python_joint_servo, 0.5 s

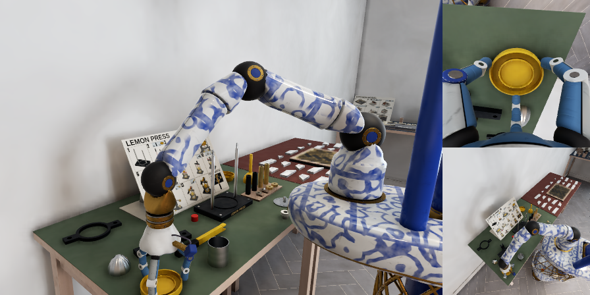R joints -25 62 31 82 -38 46 21, 451 379 22, 0 0 -100, 67 74 1, 91, tips 0 -54 147, 46 27 147, -46 26 147. Torso joints 584. Base. Camera 96 870 493, 38 -89 -24, -92 -40 2
arm.servo_j([-0.433, 1.083, 0.535, 1.428, -0.671, 0.810, 0.362])
arm.gripper.move(0.091)
arm.move_thumb(0.000, -0.054, 0.147)
arm.move_index(0.046, 0.027, 0.147)
arm.move_middle(-0.046, 0.026, 0.147)
torso.move(0.584)
base.move(0.000, 0.000, 0.000)

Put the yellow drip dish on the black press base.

arm.servo_j([-0.423, 1.044, 0.550, 1.438, -0.651, 0.840, 0.351])
arm.gripper.move(0.075)
arm.move_thumb(0.000, -0.038, 0.145)
arm.move_index(0.025, 0.015, 0.144)
arm.move_middle(-0.025, 0.015, 0.144)
